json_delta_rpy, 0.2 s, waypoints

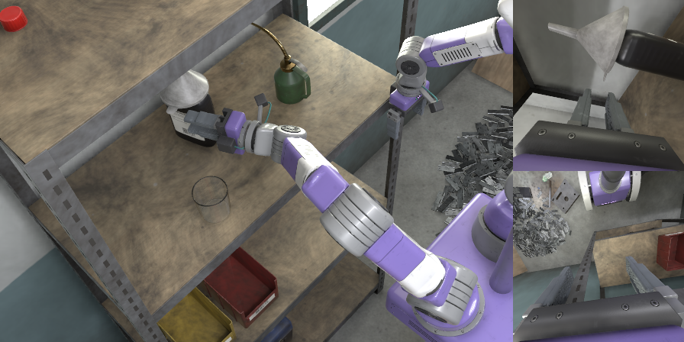R 376 -174 1186, 0 0 -100, 0 100 0, 94. L 623 281 1408, 92 40 0, 2 -5 -100, 28. Camera -181 720 2419, 48 -35 -80, -70 -71 -11

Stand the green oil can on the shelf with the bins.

{"right": {"position": {"x": 0.6, "y": 0.2, "z": -0.2}}, "left": {"position": {"x": -8.3, "y": -1.8, "z": 2.0}, "rotation": {"roll": -0.1, "pitch": 0.1, "yaw": 0.1}}}
